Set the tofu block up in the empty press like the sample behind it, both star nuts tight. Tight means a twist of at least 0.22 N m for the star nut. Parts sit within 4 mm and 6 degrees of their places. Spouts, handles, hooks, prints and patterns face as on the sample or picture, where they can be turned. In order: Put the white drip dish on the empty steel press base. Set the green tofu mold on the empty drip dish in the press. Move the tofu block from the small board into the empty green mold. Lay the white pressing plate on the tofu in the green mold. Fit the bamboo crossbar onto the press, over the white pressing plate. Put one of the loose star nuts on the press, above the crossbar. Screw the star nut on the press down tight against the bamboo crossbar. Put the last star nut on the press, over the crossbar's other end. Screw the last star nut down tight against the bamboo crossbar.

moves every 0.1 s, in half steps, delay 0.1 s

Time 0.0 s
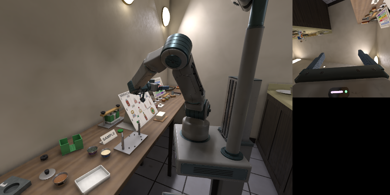C516 R524546482572512568432496573110e525497378

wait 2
R496498502498498500500
R492494507498492498500
R489490511496488498500
R483488513494484496500e522488500
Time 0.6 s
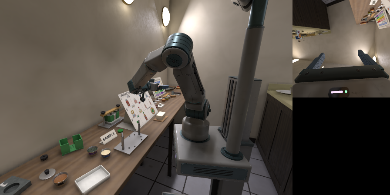C516 R523545483569512571428498570110e527495379

R477484516490480495500e528486500
R471482518490474495500e534482502
R465478521487470493500e540476505
R460478525487464489500
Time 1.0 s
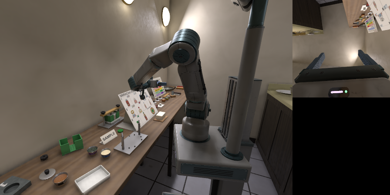C516 R517541486556516581417506556110e534491379

R452476525487460487500
R446476524485456485500
R439478520485454481500e556472524
R433480519486450479500e554474526
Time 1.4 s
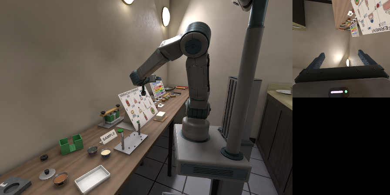C516 R506537491531520593406521527110e545485384

R425482515486446475500
R421488512486442471500
R416494506488438469500e552470552
R410502498492434467500e548472561
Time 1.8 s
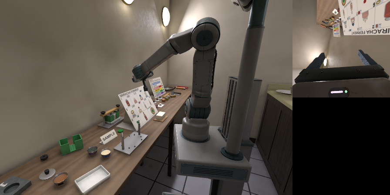C516 R489534494497527596410541485110e556479393

R407512489493432462500e539474567
R404524479495430458500e529478570
R403534467499426458500e521482573
R407546454503424456500e511486575
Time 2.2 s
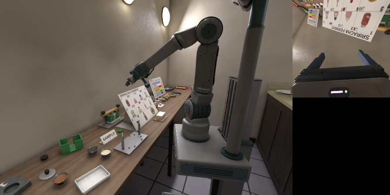C516 R469538490460537584443562445110e563474408

R412558440505420454500e501490576
R415566426509418453500e489492573
R424572413513416455500e479496568
R431574403517414455500
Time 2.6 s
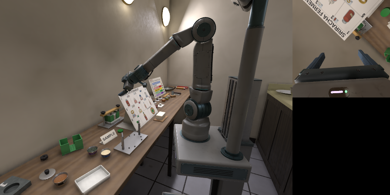C516 R452552475434551555504575434110e561472424

R440576392523410456500
R446570386527408462500e455508545
R453566379534408466500
R459564373540404469500
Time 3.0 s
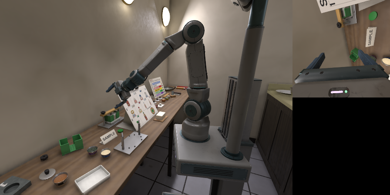C516 R440567452427565520559576472110e552474434

R465562374542402475500
R473558380543404481500
R482556381543406485500
R490558384541406487500
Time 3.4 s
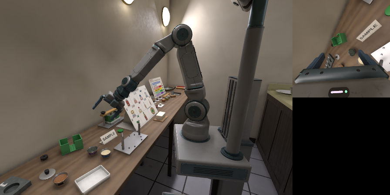C516 R434580427434575493566563542110e538477436

R498560392541408489500
R507562401539412491500
R513562407538416493500e444522472
R518560415534420496500e447522466
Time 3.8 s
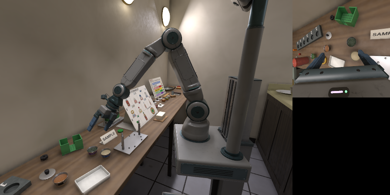C516 R435593405450583478525539589110e526482433

R523558424532422496500
R525554434530426496500
R526550444528432498500
R525546450524438498500e471520460
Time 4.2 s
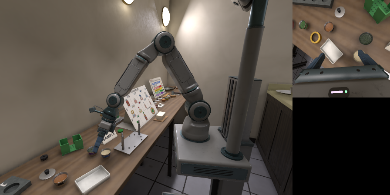C516 R440605391465590474475518595110e516487426

R525542458522444498500
R524536464520450497500
R520532473518456497500
R517528479514464499500
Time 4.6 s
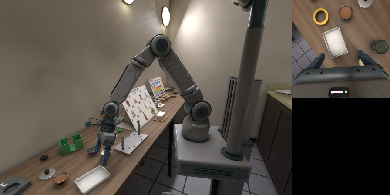C516 R445613383477594477442505581110e511490419

R515522481512470499500e490510475
R513516487508476499500e494508476
R507510491506484500500e495506484
R504506496504492500500e498504494
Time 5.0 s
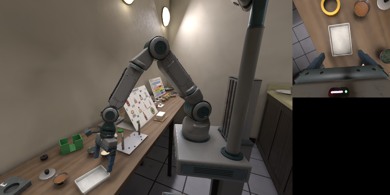C516 R447617380481596480428500569110e510492414

hold
hold
hold
hold
R494504496
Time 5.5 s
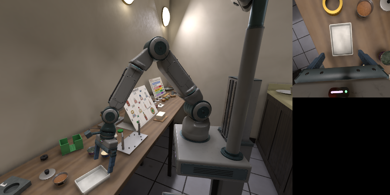C516 R447617379481596480427500568110e510492414

R487512489498500500496
R474522478
R466532472
R470538474
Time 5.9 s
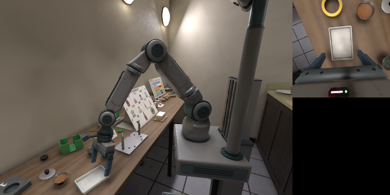C516 R443621376481596479427500568106e505497412

R479542481
R487534489
R494526494
R498514498
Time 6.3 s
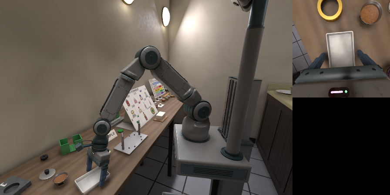C516 R439628373481596480427500568106e499503409

hold
hold
R500498500500500500470
hold
hold
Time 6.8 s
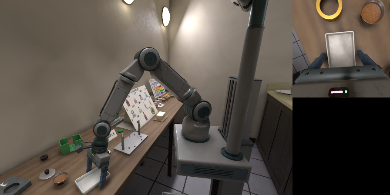C516 R439629373481596479427500568086e499503409

hold
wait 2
R500488500
R500470500
R502444502
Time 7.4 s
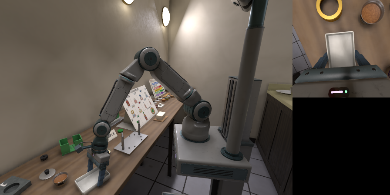C516 R439627372481596479427500568083e500502409

R504424506
R511408515500498500500
R518400523
R522396529500496500500
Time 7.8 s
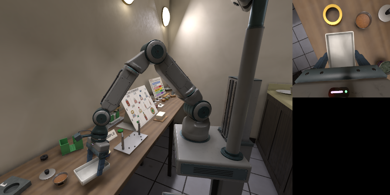C516 R441611375481596479427500568083e511491413

R522396531
R522398531500496498500
R524398530500496498500
R524398530500496500500
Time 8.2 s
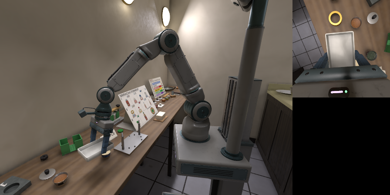C516 R446589381482596479425500566083e526482419

R524398532500496500500
R524398530500496500500
R522398531500496500500
R522398531500496500500
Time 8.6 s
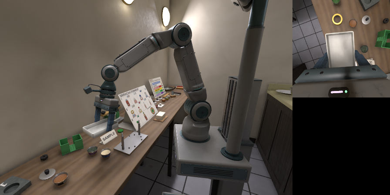C516 R451568387482596478423500564083e541476423

R524398532500496498500
R527400536500496498500
R531404542500496500500
R540418553500496500500
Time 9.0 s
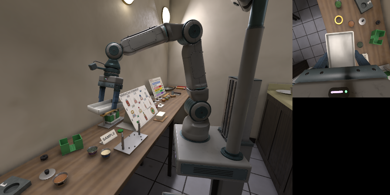C516 R456546394483596478421501562083e553473425

R551434565500496500500
R558456576500496500500
R562476584500496500500
R566492586500496498500
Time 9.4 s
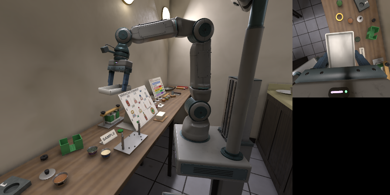C516 R467534409483596477420500559083e567472426

R566500586500496498500
R566512586502496500500
R562528582502496500500e547502507
R551556567502496500500
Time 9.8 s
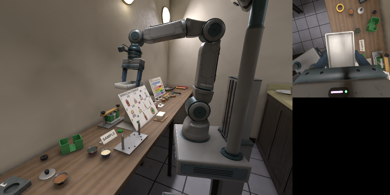C516 R481535427484596477418500557083e578473426

R535582548500494498500
R520600525
R507606510500496500500
R502608504
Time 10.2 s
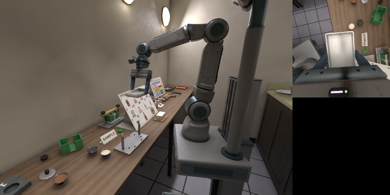C516 R488553435486596476416501554083e577472427

R502608500502496500500
R500608500
R500608500500496500500
R500608500
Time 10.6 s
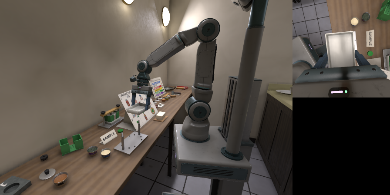C516 R488576435486596476415501552083e565472429

R500608500500496502500
R500608500
R502608500500496500500
R502602500
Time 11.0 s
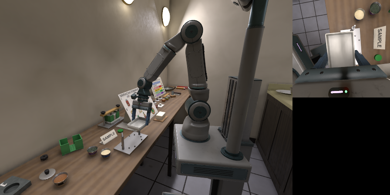C516 R488599435486596476413500550083e545475431

R500590502500498500500
R500564502
R500538500500498500500
R502518498
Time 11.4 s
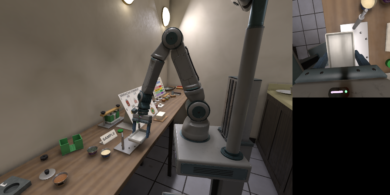C516 R488616435487596475412501548083e529480436

hold
hold
hold
hold
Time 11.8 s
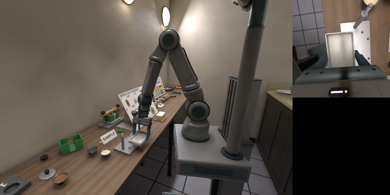C516 R488617435487596475412501548083e529481436

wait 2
R487500509
R471502518500500502500
R450506530
R438508536
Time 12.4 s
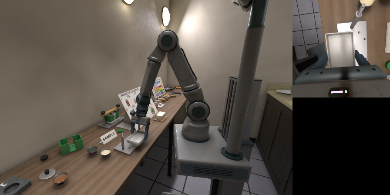C516 R482618438487596475412500548083e525482438

R448514530502500500500
R469518516
R488512507
hold
